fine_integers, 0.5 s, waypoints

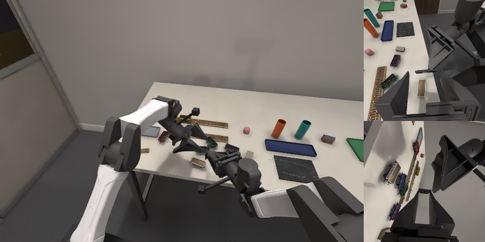R 500 44 133, 81 56 -16, 8 17 98, 26. L 526 73 168, -9 -76 -64, -99 3 10, 75. Camera 35 23 714, 72 20 -66, 27 -96 0
49956,4363,13313,8401,18121,14639,2581,52621,7279,16755,16870,-16627,6824,7491

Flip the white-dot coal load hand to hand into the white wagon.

51142,5038,10548,4181,20137,11875,2201,54770,13895,18984,17666,-16050,7448,7440
